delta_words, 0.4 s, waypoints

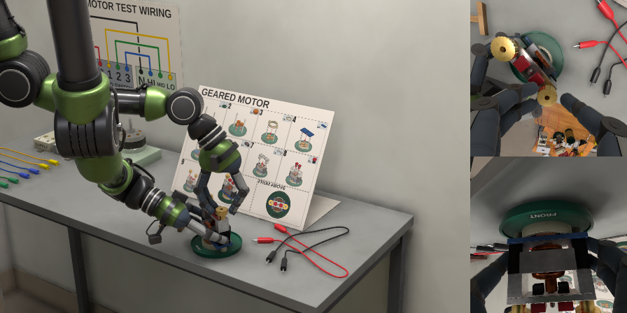R -78 810 1485, 73 59 34, -43 0 90, 83, tips 0 -51 145, 12 49 146, -12 50 146. L -54 737 1454, 0 100 -1, 95 0 -30, 28, tips 0 23 146, 12 -22 147, -12 -22 146. Base. Camera 855, -1 39 92, 100 4 0

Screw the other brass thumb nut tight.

R right 0 tipaway 0 close 15t500531497i500475498m500475498 L down 4 away 1 tipaway 1 tipleft 4 close 12t500493500i500508500m500505501 B500500500
